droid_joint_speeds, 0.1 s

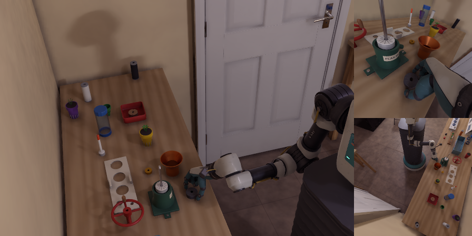R joints -4 15 108 -19 -77 89, 426 -386 857, 38 9 -92, 23 -97 0, 38, tips 15 11 124, 15 83 126, 6 44 74, -10 40 66, -21 39 59. Torso joints 391. Base. Camera 850 554 2097, -29 -71 -64, -91 41 -5

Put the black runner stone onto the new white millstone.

[0.03, 0.02, -0.02, 0.02, -0.01, 0.00, 0.65, -0.002, 0.056, 0.000, 0.000, -0.057, 0.000, 0.000, 0.000, 0.000, 0.000, 0.000, 0.000, 0.000, 0.000, 0.000, 0.000, 0.000, 0.000, 0.00]
